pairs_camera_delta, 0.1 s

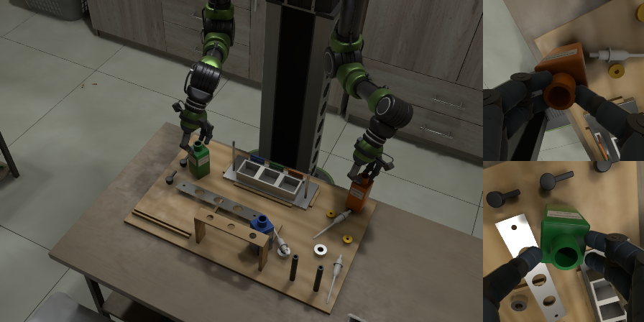R -135 -51 1625, 4 64 77, 62 -62 48, 40, tips 0 -29 145, 12 28 147, -12 28 147. L 353 47 1532, 6 65 76, -84 45 -32, 17, tips 0 17 143, 12 -18 146, -12 -17 146. Base. Camera 1298, 1 -68 -73

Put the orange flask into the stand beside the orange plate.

R: position x=+0 y=+0 z=+0 grip=-1 thumb thumb_x=+0 thumb_y=+0 thumb_z=+0 index index_x=+0 index_y=+1 index_z=+0 middle middle_x=+0 middle_y=+0 middle_z=+0 | L: position x=-9 y=-35 z=-40 rotation rx=-0.2 ry=+0.4 rz=-1.1 grip=-14 thumb thumb_x=+0 thumb_y=-22 thumb_z=-10 index index_x=+0 index_y=+21 index_z=-8 middle middle_x=+0 middle_y=+20 middle_z=-8 | base forward=+0 left=+0 turn_left=+0.0
